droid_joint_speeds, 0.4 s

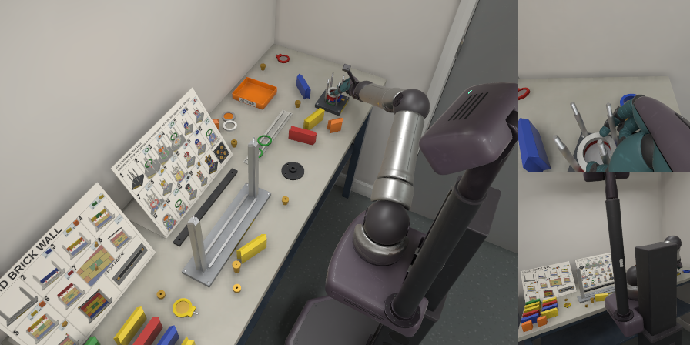R joints 78 70 28 58 130 -4 -101, 469 -673 79, 70 -5 -71, -8 -100 -2, 23, tips 15 20 125, 16 71 126, 6 45 62, -10 43 55, -22 42 51. Torso joints 688. Base. Camera 12 743 1258, 33 -56 -76, -86 -51 0

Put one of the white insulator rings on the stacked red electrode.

[0.00, 0.00, 0.00, 0.00, -0.01, 0.00, 0.01, 0.92, 0.003, 0.018, -0.010, 0.004, -0.015, -0.010, 0.000, 0.000, 0.000, 0.000, 0.000, 0.000, 0.000, 0.000, 0.000, 0.000, 0.000, 0.000, 0.000]
